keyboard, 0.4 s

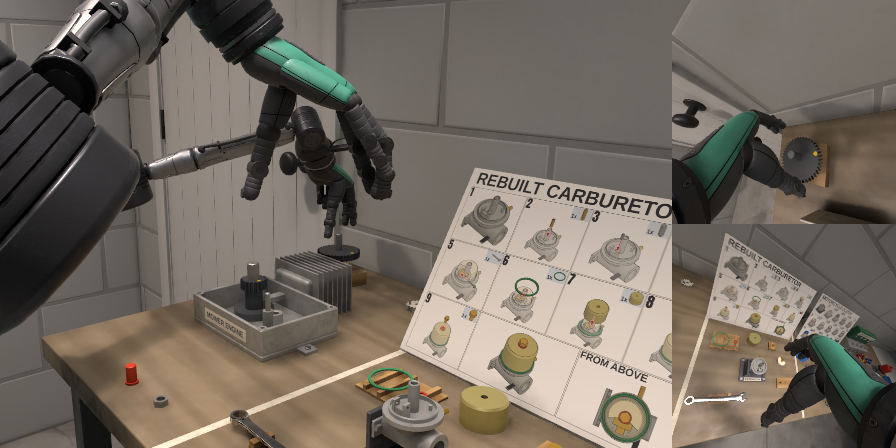R -19 110 587, 0 100 0, 97 0 24, 96, tips 15 -12 123, 21 106 124, 4 106 125, -13 107 122, -28 104 102. L 10 302 1194, 2 100 -1, -38 0 -92, 93, tips 15 7 125, 24 -101 126, 6 -101 126, -10 -41 66, -22 -39 59. Base. Camera 419, 0 24 97, 100 -1 0

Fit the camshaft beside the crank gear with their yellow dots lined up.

L> a1 f41
